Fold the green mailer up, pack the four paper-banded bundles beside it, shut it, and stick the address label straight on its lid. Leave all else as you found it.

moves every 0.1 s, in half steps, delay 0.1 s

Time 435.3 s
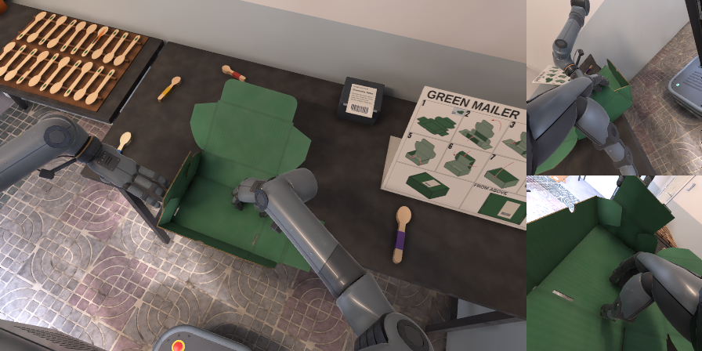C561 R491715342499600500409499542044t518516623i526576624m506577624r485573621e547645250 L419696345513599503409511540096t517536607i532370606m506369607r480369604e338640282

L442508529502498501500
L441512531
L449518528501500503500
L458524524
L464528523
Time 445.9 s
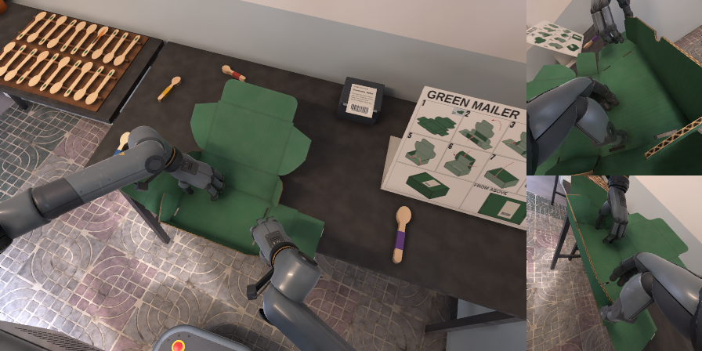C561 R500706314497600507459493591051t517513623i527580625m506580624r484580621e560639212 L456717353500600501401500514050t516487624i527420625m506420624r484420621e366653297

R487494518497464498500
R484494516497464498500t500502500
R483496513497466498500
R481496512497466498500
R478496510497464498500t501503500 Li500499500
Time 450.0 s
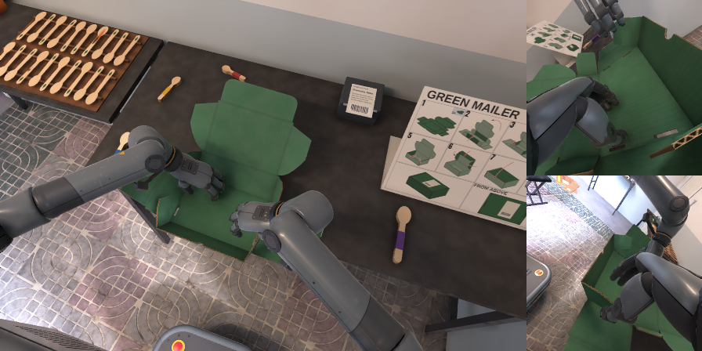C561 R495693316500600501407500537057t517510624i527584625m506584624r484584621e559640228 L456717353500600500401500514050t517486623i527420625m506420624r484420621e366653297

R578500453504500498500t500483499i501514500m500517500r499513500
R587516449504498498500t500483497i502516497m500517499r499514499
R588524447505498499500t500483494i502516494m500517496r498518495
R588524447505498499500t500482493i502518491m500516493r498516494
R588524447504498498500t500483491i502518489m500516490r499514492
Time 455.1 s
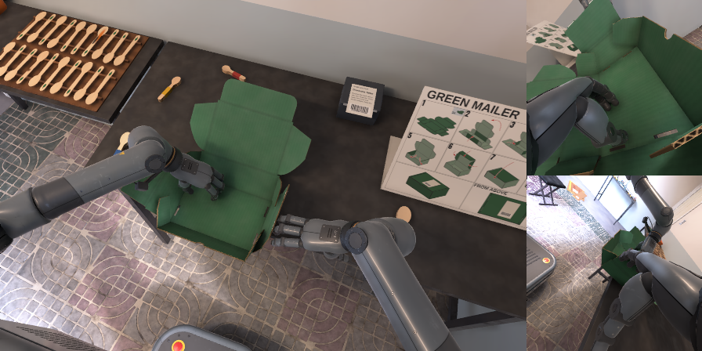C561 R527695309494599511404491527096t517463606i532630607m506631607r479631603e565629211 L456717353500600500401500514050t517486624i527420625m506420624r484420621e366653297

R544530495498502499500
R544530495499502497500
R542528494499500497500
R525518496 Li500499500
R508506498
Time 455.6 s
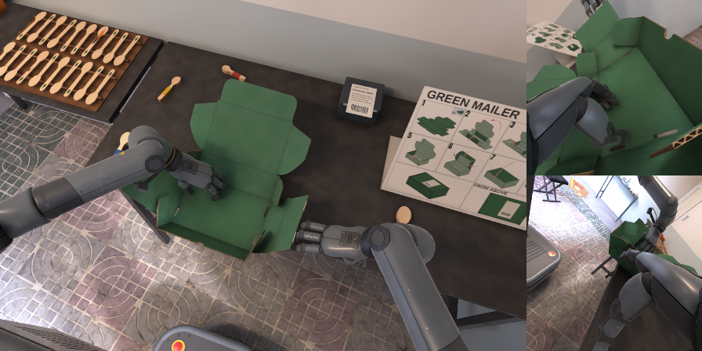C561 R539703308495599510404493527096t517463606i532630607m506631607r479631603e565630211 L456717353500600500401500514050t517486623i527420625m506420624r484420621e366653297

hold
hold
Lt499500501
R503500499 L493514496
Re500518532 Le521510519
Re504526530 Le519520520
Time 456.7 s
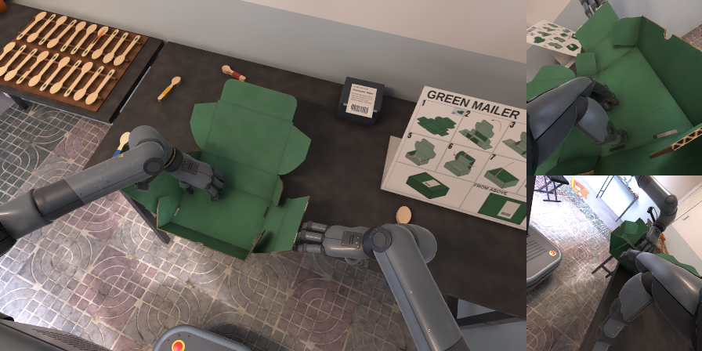C561 R539702308496599510404493527096t517463606i532630607m506631607r479631603e566633210 L456717353499600501401499514050t516486624i527419625m506420624r484420621e364659298

L495516497t500501500i500501500
R501502498
hold
Li500501500
Lt501501501
R502500501500502500500t500504503i499496504m500495504r501495504 L493498496t501496500i500505500m500504500r500504500
R499496509496504500500t500507507i499490508m500490509r501490509 L490458494500504500500t500495500m500505500r500505500
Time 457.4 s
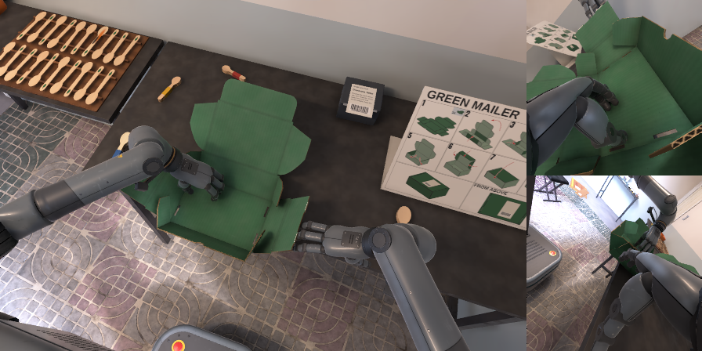C561 R539703308495599510404493527096t517463606i532630607m506631607r479631603e567634210 L456717353500600500401500514050t516486623i527419625m506420624r484420621e363660298

R497490517493506500500t500512509i499488510m500489510r501489510 L488414493500508500500i500505500m500505500r500505500
R496488519493506500500t500511507i499487509m500488509r501489509 L482396487500514500500t500496500i500505500m500505500r500505500
R497488517493506500500t500512506i499487508m500487508r501487508 L478410494495520501500t500496500
R499488518493506500500i499489507m500488507r501487507 L479444525485522503500t501490498i500505499m500503499
R499490518i499495503m500495503r501494503 L480472551474522506500t500501500i500501500m500501500
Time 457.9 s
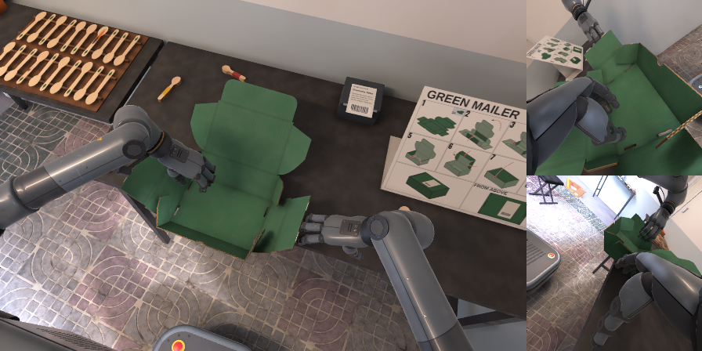C561 R538699313495600503405495532096t517479617i530611620m506613621r481613618e567636217 L452696352499600498403500526035t517479623i526428625m506428624r485427621e361652305

R499498509497502501500t500502501i500496502m500496502r500496502 L482484563468520507500t500497500i500503500m500502500
Rt500504502 L482486559469520505500t500503501i500499501m500500501
Rt500501500i500496502m500496501 L484488548475518504500
Rt500515503i499489503m500493501 L491484536479518504500i500498500m500499500
Rt500499500i500501500m500501500 L500502521486516504500
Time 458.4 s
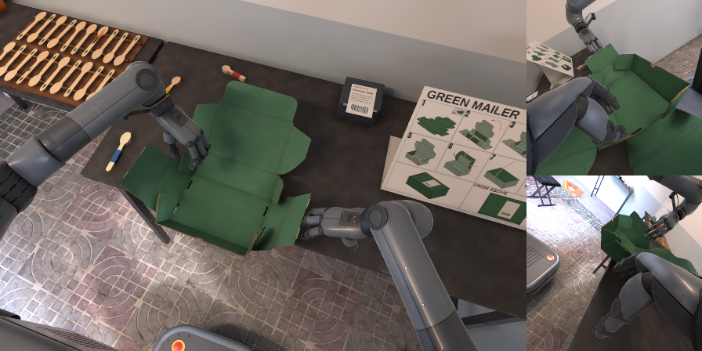C561 R538699316495600501406495533096t517485621i529606623m506607624r482607621e566636218 L447692367492596474409504542033t517478623i526429625m506429625r485428621e377644317

Rt500501501m500503500 L507540504496510500500
Rt500497500 L513560489
Rt500500501 L514552483504506498500
L513530482
R502500497 L515504481
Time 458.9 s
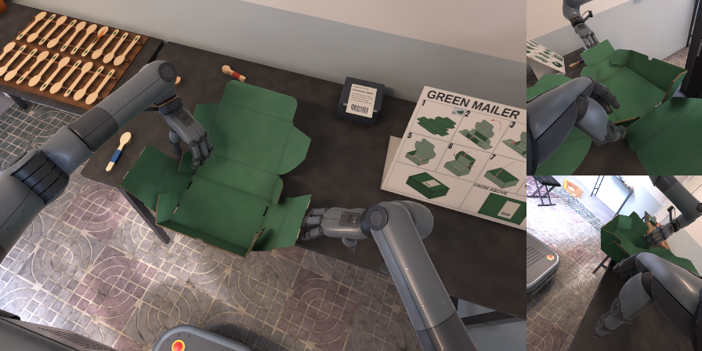C561 R538699315495600501406495533096t517488622i529606624m506607625r482607621e566636218 L447704371489593466412506546034t517478623i526428625m506428624r485428621e392642320

L515488481
hold
hold
hold
hold
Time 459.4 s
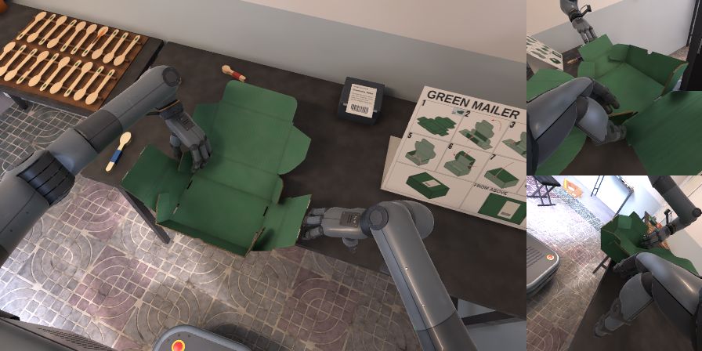C561 R538699316495600501406495533096t517488622i529606624m506607625r482607621e566636218 L446707371488593466411506546034t517478623i526428625m506428624r485428621e394642320

R501502494
hold
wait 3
Lt500496500i500504500m500504500r500504500
Lt500495500i500505500m500505500r500505500
Lm500505500r500505500
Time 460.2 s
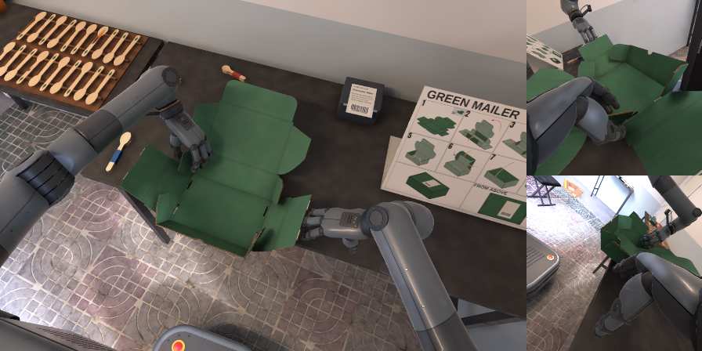C561 R538699315495600501406495533096t517488622i529606624m506607625r482607621e566636218 L446707371488593466411506546028t517476623i526431625m506431625r485431621e393642320

Lt500496500i500505500m500505500r500505500
Lt500496500i500505500m500505500r500505500
Li500505500m500505500r500505500
Lt500497500i500505500m500505500r500505500
Lt500496500i500505500m500505500r500505500
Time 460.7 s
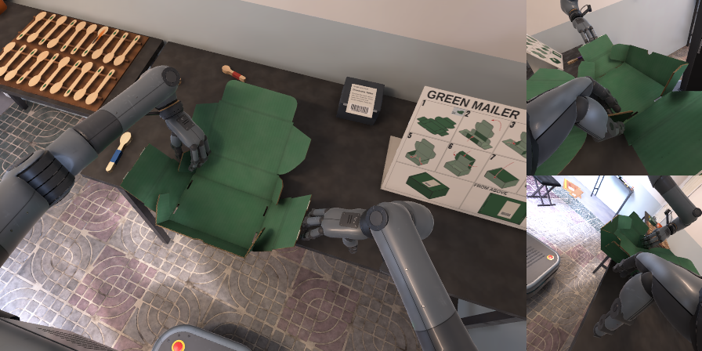C561 R538699315495600501406495533096t517488622i529606624m506607625r482607621e566636218 L446707371488593466411506546017t517471623i525437625m506438625r486438621e393642320

Lt500496500i500505500m500505500r500505500
Lt500496500i500505500m500505500r500505500
Lt500496500i499505500m500505500r500505500
Lt500496500i499506500m500505500r500505500
Lt500495500m500504500
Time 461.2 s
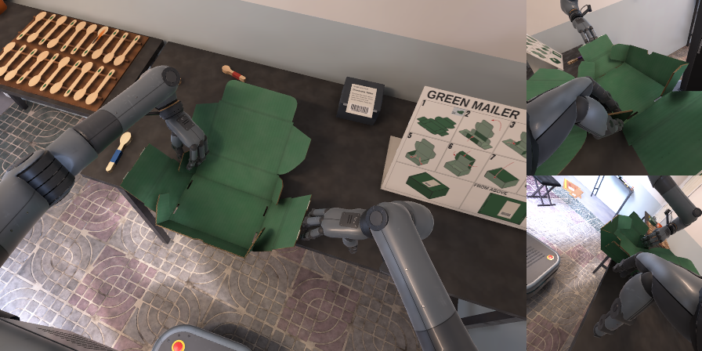C561 R538699315495600501406495533096t517488622i529606624m506607625r482607621e566636218 L446707371488593466411506546004t517465624i524445625m506446625r487445621e393642320

Lt500495499i500503499m500501499r500502499
R500500496 Lt501489496i500505497m500503498r500503499
Lt502483493i499508496m500505497r500504498
Li499509496r500503499
Lt501484494i499510496m500506497
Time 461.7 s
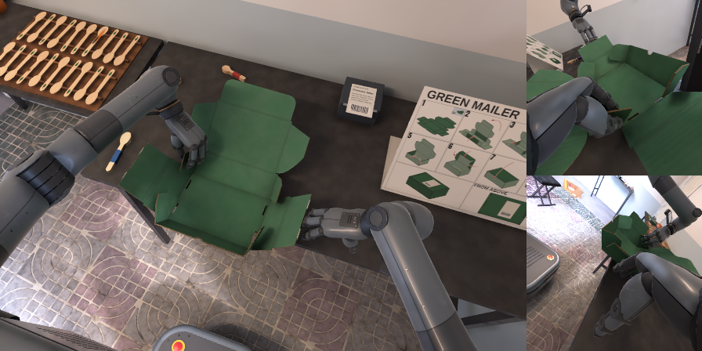C561 R538699315495600501406495533096t517488622i529606624m506607625r482607621e566636218 L446707371488593466411506546000t517462623i524447624m506447624r487448621e394642320

hold
hold
Lr500502499
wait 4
R498498499 L521480480514504492500
R494498503 L506490473517494491500
R491496504 L496496470516490493500
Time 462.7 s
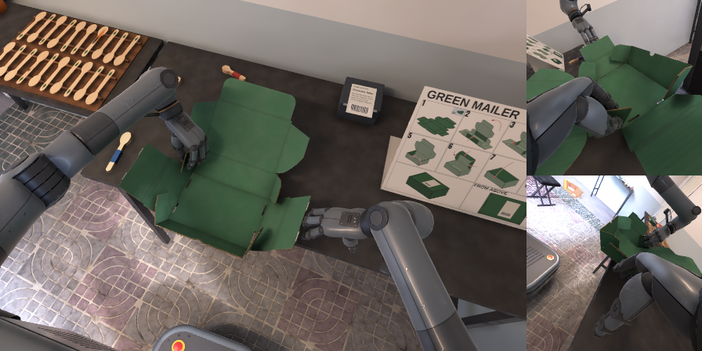C561 R538699316495600501406495533096t517488622i529606624m506607625r482607621e566636218 L447707370490595470411505545000t517462623i524448624m506448624r487448620e391644319

R489494503 L492500470516488493500e473512491
R486492508 L496504467519488490500e462514483
R480486511 L498508464522488490500
R468474512 L495516465524488491500
R458466513 L494522466524492491500
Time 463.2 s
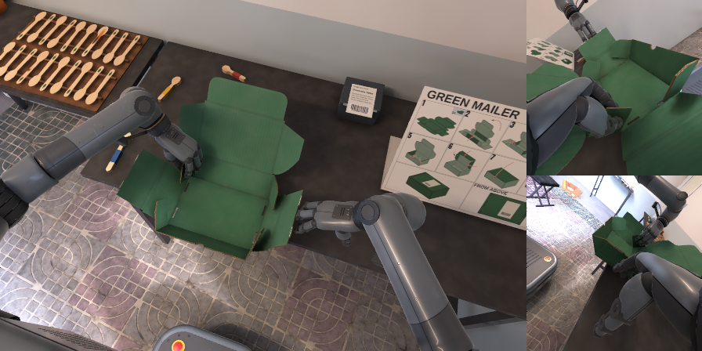C561 R533696319495600501406495533096t517488622i529606624m506607625r482607621e566637221 L445707364500599486407505535000t517462623i524447624m506448624r487449620e369651310

R450464515501500498500 L492522474516496493500
R445470519 L493518484509498496500
R440476521499500497500m500500499 L498512492
R436482519499500495500 Lt502484494i499512495m500504499
R435486516499500495500e481512570
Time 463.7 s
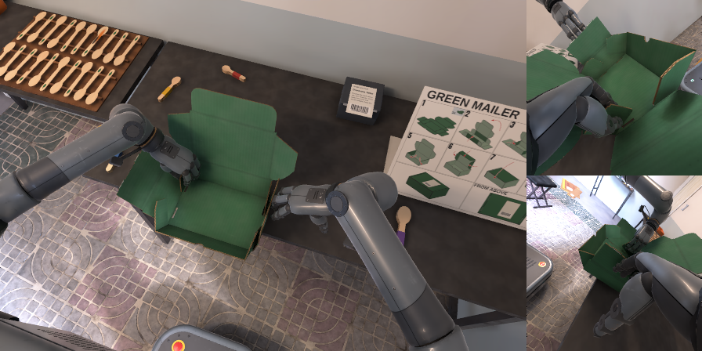C561 R518687324498600501406497533096t517488622i529606624m506606625r482607621e565638228 L445710360505600498406505533000t517462623i524447625m506449623r487449620e360654303

R443492511 L498512496500500500500
R466498503 L495520493504498498500
R486504496502500504500 L494530487508498498500
R494504494m500502500 L495538485511500497500
R494508494503500506500 L495538488509500496500
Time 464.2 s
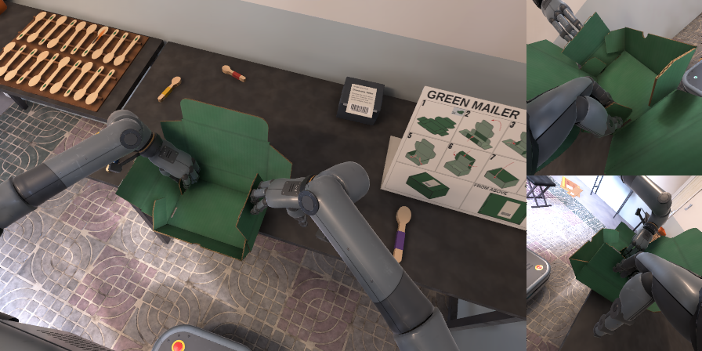C561 R508686326498600501405498533096t517488622i529605624m506606624r482607621e564639234 L444712358507600503406505533000t518462623i524447625m506449624r487450620e358655300

R488514493505500512500 L496528495
R486516492504500514500m500502500
R491512495502500508500m500503500 L497520498499500502500
hold
Ri500503499
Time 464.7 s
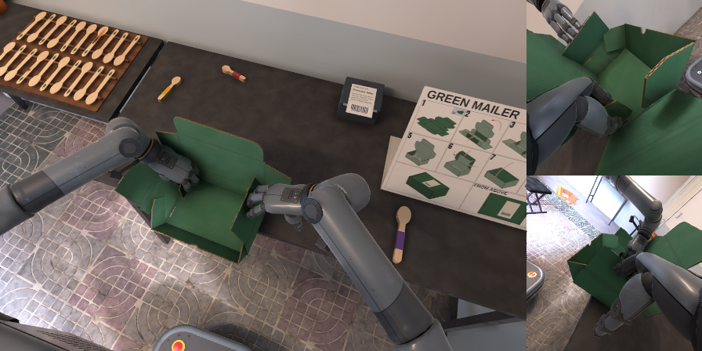C561 R505688325491599504406490532096t517488622i529605624m506605625r482606621e563641231 L444714357509599507406506533000t518461622i524447625m506449624r487450620e357657298

R497502501m500504499
hold
Rm500504499
Rm500504499
Ri500502499m500504499
R498502496500508500500
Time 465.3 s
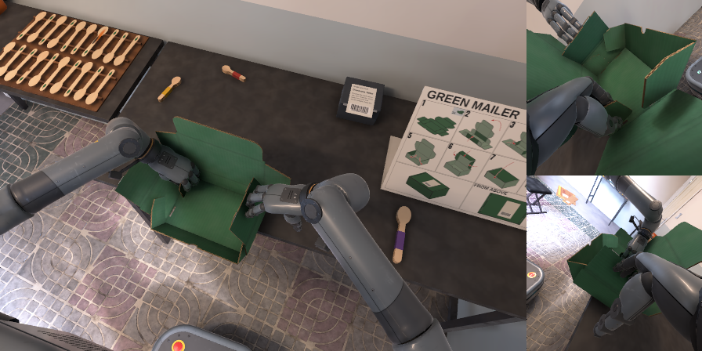C561 R505688325491599504406490532096t517488622i529606623m506606625r482607621e563641231 L444714357509599507406506533000t518461622i524447625m506449624r487450620e356657298

R494504490497522498500i500502499m500505499
R493504484496532495500 Lt501486495
R492504482497536494500
R490504481497538494500m500504500
R493506480495538493500m500502500
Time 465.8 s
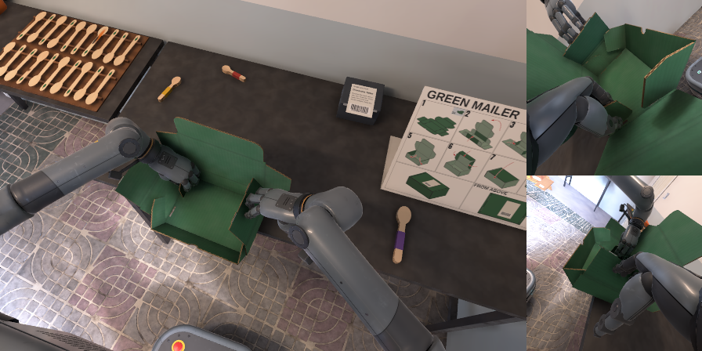C561 R503688321495600503418494557096t517488622i529603624m506610624r482607621e565640223 L444714357509599507406506533000t518461622i524447625m506449624r487450620e357657298

R493508480495536493500i501505498m500500501
R493508480495536493500i501506498m500497500
R489508482494536494500m500496500
R487506486493536496500i501505498
R485504489495538497500
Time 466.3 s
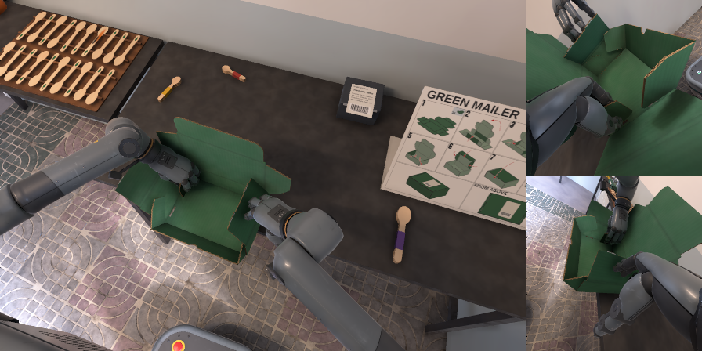C561 R501688316499600500440500580096t517488622i529606623m506608624r482607621e564642218 L444714357509599507406506533000t518461622i524447625m506449624r487450620e357657298

R484504491495538497500
R484504491493536496500
R484504491493536496500
R483504490495538497500
R484504491495538497500
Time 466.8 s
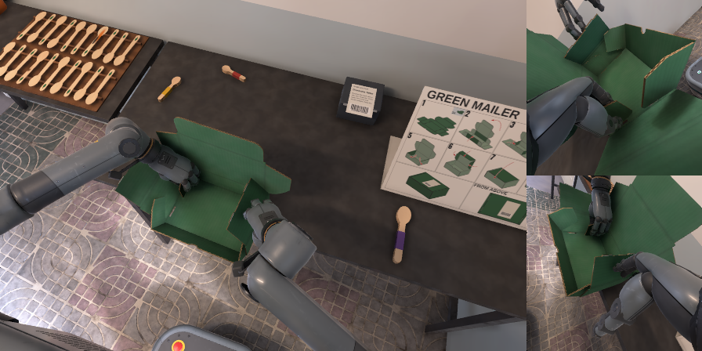C561 R497687314500600495471505596096t517488622i529606623m506607624r482607621e560650219 L444714357509599507406506533000t518461622i524447625m506449624r487450620e357657298

R483506493496536495500
R481508493500534496500
R480510495505534496500
R479514497508534498500
R477516500511534497500
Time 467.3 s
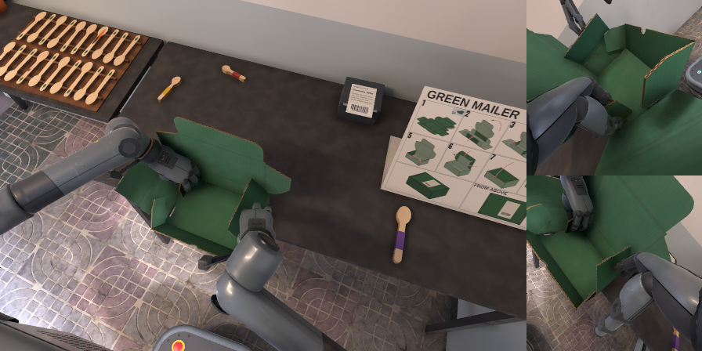C561 R492687312500600496505504600096t517488622i529607623m506607624r482607621e553659222 L444714357509599507406506533000t518461622i524447625m506449624r487450620e357657298

R477516500512534495500 Lm500503498r500502499
R477516500512534495500i500502499
R475516499511534497500
R479518497515528495500e468520528
R484522491521516491500
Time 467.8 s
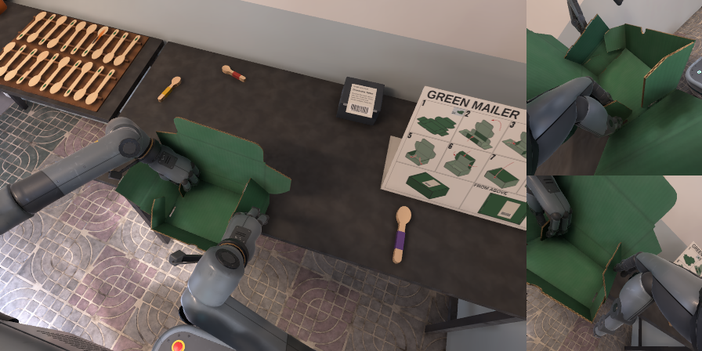C561 R486690312503600508537492593096t517488622i529607623m506607624r482607621e543669225 L444714357509599507406506533000t518461622i524447625m506448624r487450620e357657298

R489524487528508488500
R491526483531502486500
R494528483532498484500i500501499
R494530483532498484500e510494494
R493530484532498484500i500500499e508494502
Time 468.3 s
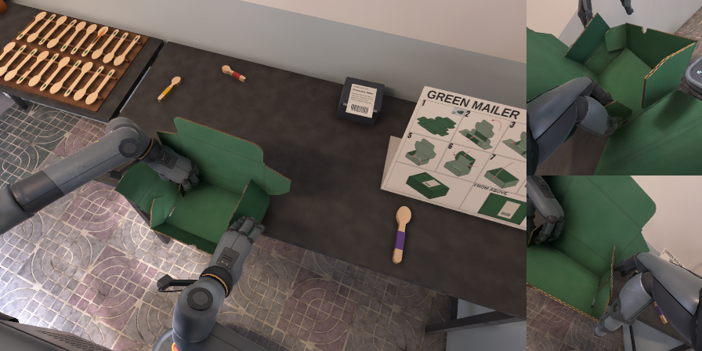C561 R484694310516592535540462583096t517487622i529608623m506607624r482607621e541670221 L444714357509599507406506533000t518461622i524447625m506448624r487450620e357656298

R497528494534498485500i500499500
R501524503529498486500
R505520515518498489500
R509512528505498496500
R515502546489498503500i500501499
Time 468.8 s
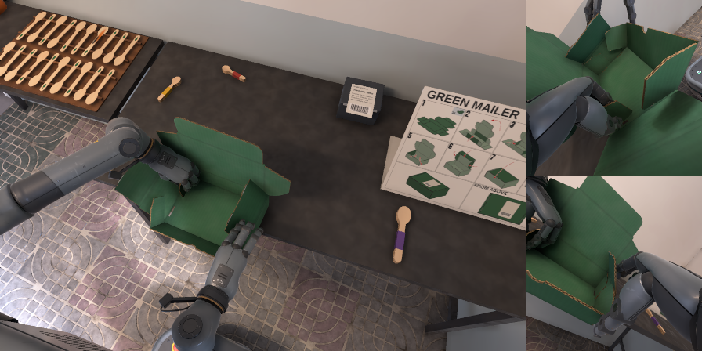C561 R485698311526579556533438571096t517487622i529605624m506607624r482607621e542670219 L444714357509599507406506533000t517461622i524447625m506448624r487450620e357656298

R515496555480496507500e510488543
R509496556479492509500i500503498e511486548
R505498544485490505500i501505497 Lt500486496i499513494m500502500r500499501
R503500523492494502500i501506497
R500502507i501506497
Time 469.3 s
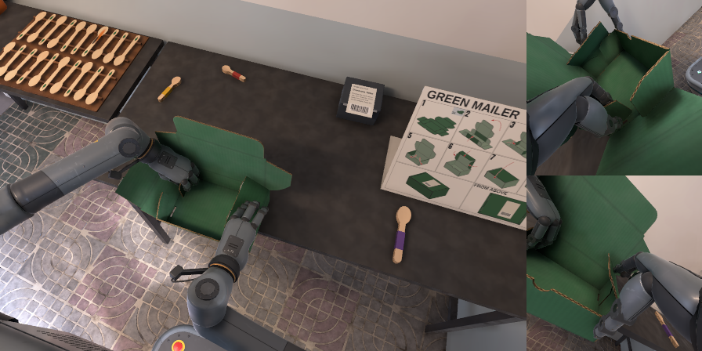C561 R487697322519587546533450580096t516486621i529604624m506607624r482607621e544668225 L444714357509599507406506533000t517462623i524447624m506449624r487450620e357657298

Ri501506497
Ri501506497
Rt501502501i501506497
Ri501506497
Ri501506497
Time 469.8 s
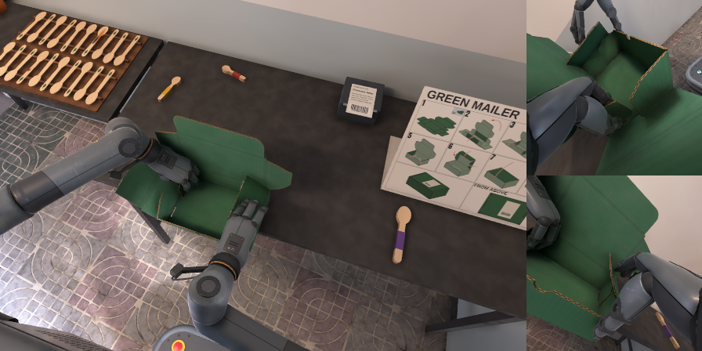C561 R487697323518587546533451581096t516486621i529607623m506607624r482607621e544667226 L444714357508599507406506533000t517462623i524447624m506449624r487450620e357657298

R501506503500498500500
R506506510500494500500t501503500
R510504515500490500500
R509504512t501502500
R503504506t500501501i500498501r500496500
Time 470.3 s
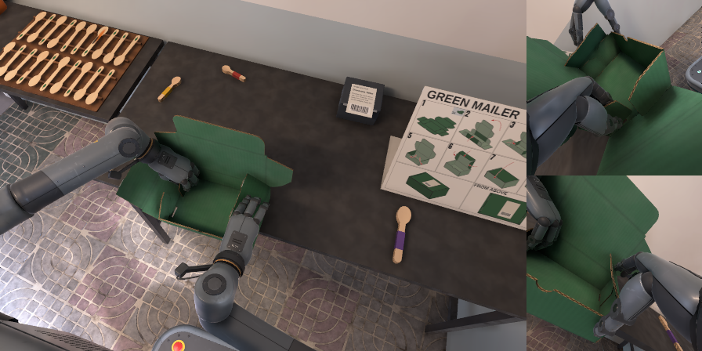C561 R489697325516587547530451582096t517488621i529609622m506607624r482607621e546666226 L444714357508599507406506533000t517462623i524447624m506449624r487450620e357657298

R501504503t500506502i500494502m500498500r500495500
Rt500512503i499491503m500497500
R500506500499498497500m500497501 Lt502485494i499512495r500501500
Rt500510503i499490503m500494501r500498500
Rt500506502r501494500
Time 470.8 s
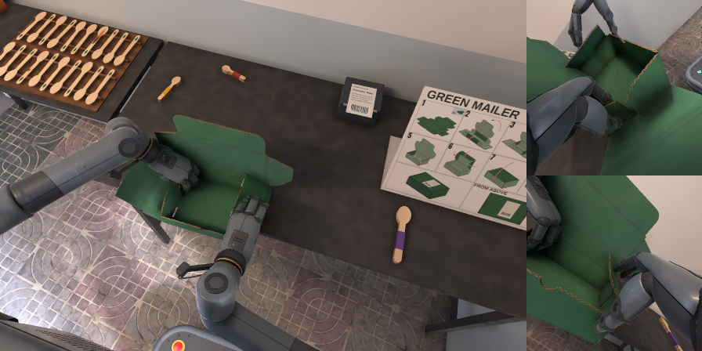C561 R489697325516587547529450582095t517493623i529605624m506604625r482602621e547665226 L444714357508599507406506533000t517462623i524447624m506449624r487450620e357657298

Rt500505502i499493502m500497500
R503506502498496499500t500509502i499492502m500498500 L498520496
R508506502498490499500t501522503i499485503m500495500 L498524496
R509506501500488500500t501536502i498478503m500491500 L499526497
R504506498500492500500t501532500i499480502 Lt502484494i499510496m500504498r500501499
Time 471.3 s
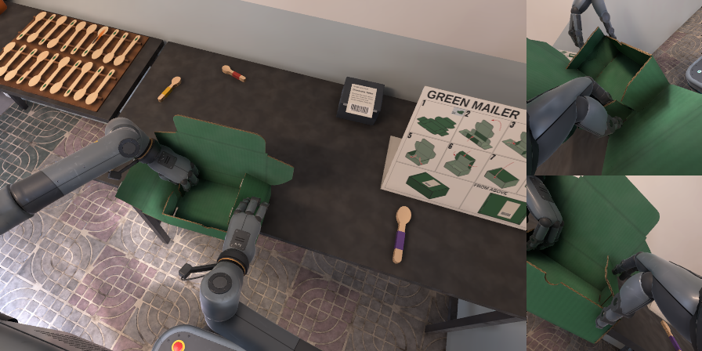C561 R489696325514587548524450583070t517507626i528593627m506595625r483596621e549663224 L444715358509599508406506533000t517462623i524447624m506449624r487450620e357657298

R498506499500496500500t501521499i499486500m500494500r500498500 L498524496
R496506500503496499500t501507499i500494499m500498500r500496500
R496504500t501497499i500500499m500500499r500495500
Rt502492499i500503499m500502500r500495500
Rt501487499i501505499m500502500r500496500
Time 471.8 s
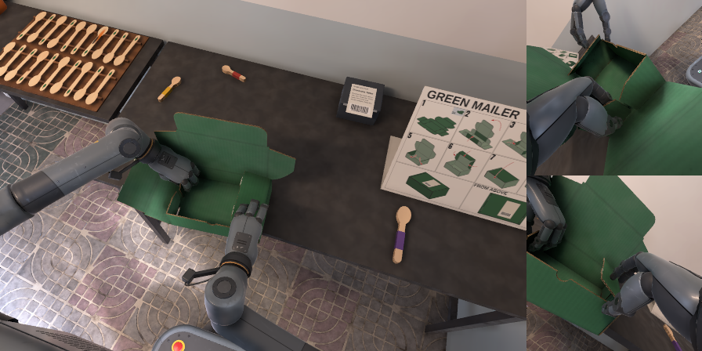C561 R489696324513586549522449583053t516518626i527585626m506590625r483592621e550662223 L444715358509599508406506533000t517462622i524447625m506449624r487451619e357657298

Rt500482498i501510498m500504500r500504500
Rt500483498i501514498m500507499r499509500
Ri501513499m500506500
Rt500494499i501508499
Rt500498500r500501500
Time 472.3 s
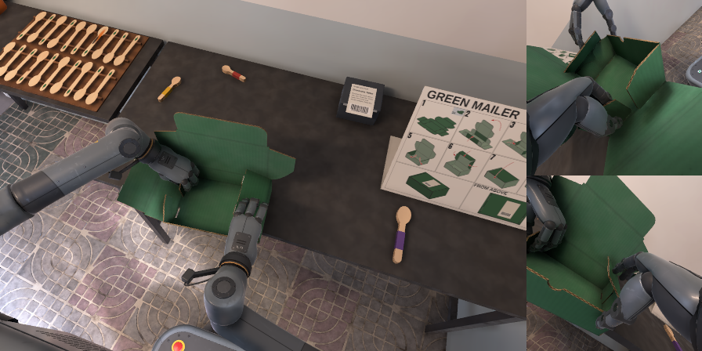C561 R489696324513586549522449583087t517496624i529602624m506598625r483598621e550662224 L444715358509599508406506533000t517462622i524447625m506449624r487451620e357657298

hold
Ri500499500
Rt500501500i500498501r500499500
R500506500503498499500t500507500i499491501m500494500r501494500
R502508501506496497500t500512500i499485501m500489500r501488500
R503510502508492498500t500499500m500488500r501488500
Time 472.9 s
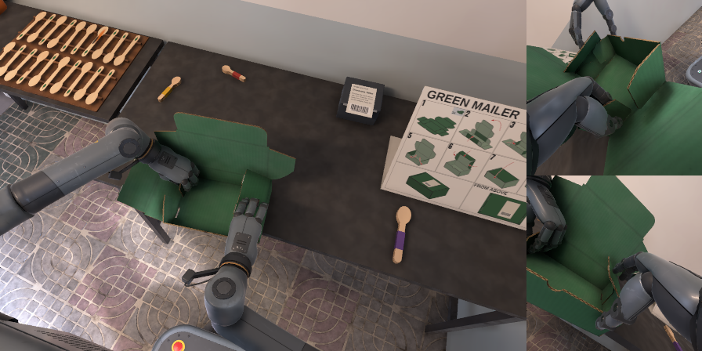C561 R489696325513585551521447582082t517498624i528599624m506595625r483594621e550662223 L444715358509599508406506533000t517462622i524447625m506449624r487451620e357657298

R503508502505492499500t500496500i499487500m500488500r501488500
R503508502505494499500i499487500m500489500r501490500
R503506502508494498500t500511501i500497501m500501500r500499500
R502508501505490499500r500503500e511486518
R497512501500488500500t500512500i500499500m500504499r500503500
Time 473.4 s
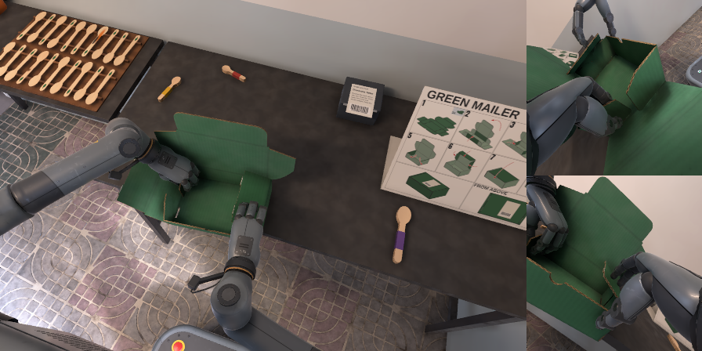C561 R489697325511581558515441579068t517500624i527587625m506583625r484581621e552661222 L444715358509599508406506533000t517462622i524447625m506449624r487451620e357657298

R496512500496488500500t500506500
R495514497493488500500
R497514498487488502500t500505500i500495500m500498500r500498500
R502516501481490501500
R505514503478494501500t500505500i500496500m500498500r500497500
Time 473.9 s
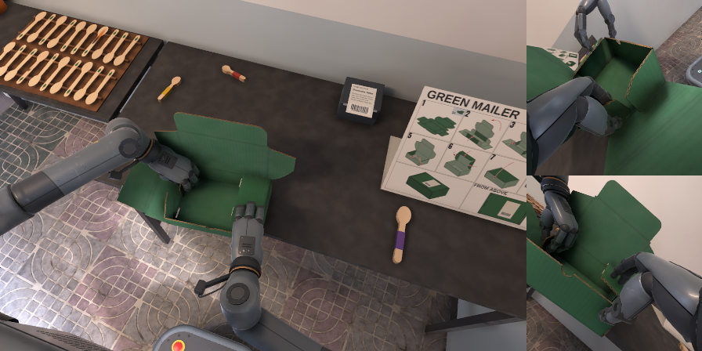C561 R488699325504585553507447584061t517508624i527586625m506584624r484582621e555656222 L444715358509599508406506533000t517462622i524447625m506449624r487451620e357657298

R509514505478498501500i500498500
R509516508479500500500t500505500i500497500m500496501r500497500
R511518509481500501500
R511522509486500501500t500506500i500497500m500496501r500497501
R510522506490502501500t500508499i500497500m500496500r500497501
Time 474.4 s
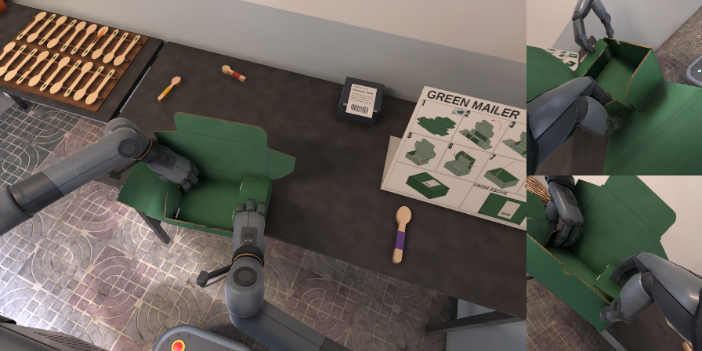C561 R489699325503592540504460592054t517510624i527581625m506581624r485579620e557653225 L443715358509599508406506533000t517462622i524447625m506449624r487451620e357657298

Rt500509499i500496500m500496500r500497501
Rt500510499i500496500m500495500r500496501
Rt500510499i500495500m500493500r501494501
Rt500511499i500496499m500493499
Ri500496499m500492499r501493501
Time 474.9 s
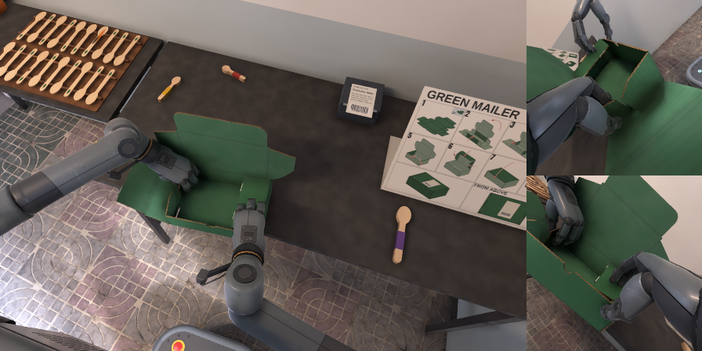C561 R489699326503592539504461592046t517515624i526575625m506579625r485578620e557653226 L443715358509599508406506533000t517462622i524447625m506449624r487451620e357657298

Rt500511499r501493501
Ri500498500m500493499r501492500
Rt500511498i500498500
Ri500499500r501492500
Rt500507499i500501500
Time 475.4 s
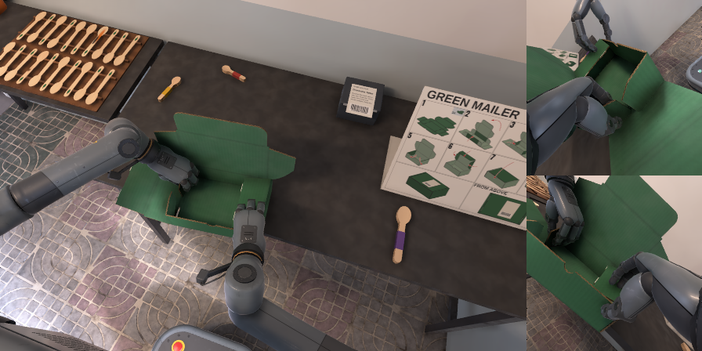C561 R489699326504592539504461592041t517516624i526571624m506575624r485577621e558653226 L443715358509599508406506533000t517462622i524447625m506449624r487451620e357657298

Rt500505500i500503501m500496500
Rt500504500m500497500
R506526501t500503500i500502500e483524497
Ri500501500e465550473
Rt500503500i500501500e455560462
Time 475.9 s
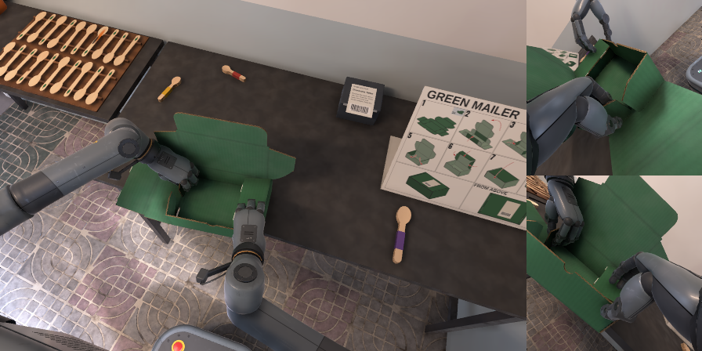C561 R489699326504592539504461592043t517515624i526574624m506574625r485576621e556655225 L444715358509599508406506533000t517462622i524447625m506449624r487451620e357657298

R504526500i500501500m500499500e448560463
R504526500494500503500t500503500i500501500e439558465
R503526499e433556468
Rt500503500e427554474
R502526501e421550477
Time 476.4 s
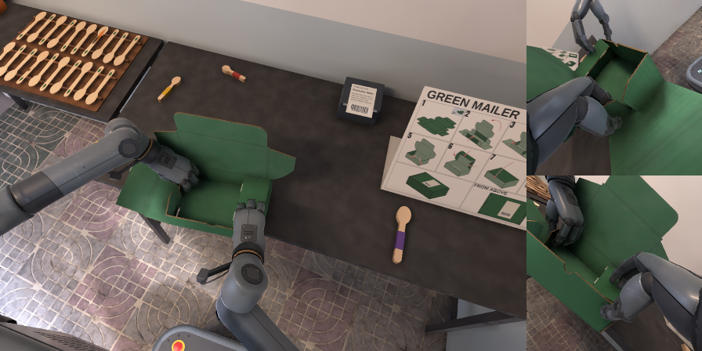C561 R490699326504592539504461592044t517514624i526575625m506574625r485576621e542669210 L444715358509599508406506533000t517462622i524447625m506449624r487451620e357657298

Re428540489
hold
hold
hold
R506524497490496506500t500503499i500501500
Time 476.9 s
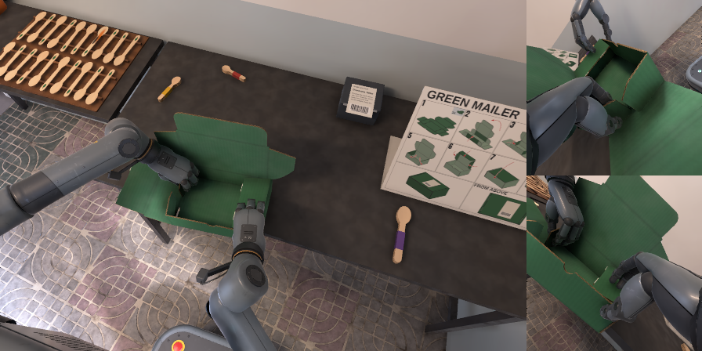C561 R490699326504592539504461592044t517514624i526575625m506574625r485576621e528677203 L444715358509599508406506533000t517462622i524447625m506449624r487451620e357657298

R507522495484492504500t500496500i501508501m500507501r500502501
R508522493482490503500t500482500i502517501m500521501r499513502
R510522490482488503500t500475499i502525500m500529501r498527501
R514522492483480502500t500479497i502522497m500524499r498522501
R519520495486474501500m500519497r498519498
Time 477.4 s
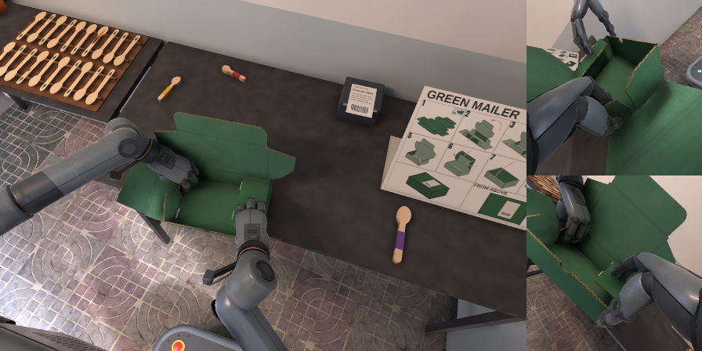C561 R490700323500595530495470595088t517494624i528598626m506599626r483596623e534674204 L444715358509599508406506533000t517462622i524447625m506449624r487451620e357657298

R522512494487470502500m500511498r499515496
R522510494488468500500t500499500m500507498r499512496
R522510499491466499500i500504499r499507497
R523510500496466500500i500504499m500499500r500498501
R523508500497466501500r501494502
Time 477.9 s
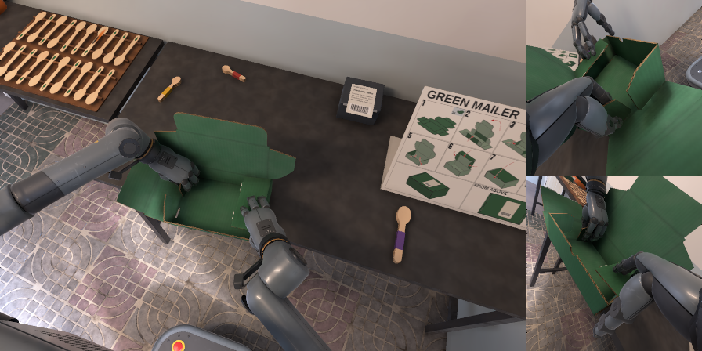C561 R495701323493597522466477591096t517487622i529606623m506614622r481614618e551661209 L444715358509599508406506533000t517462622i524447625m506449624r487451620e357657297

R525508501496464500500m500495502r501493502
R525510501497464498500m500494502r501494502
R525512501497466498500m500493502r501494502
R524512502496466500500m500492502r501494502
R527512506494466499500m500491502e520436578 L500524496
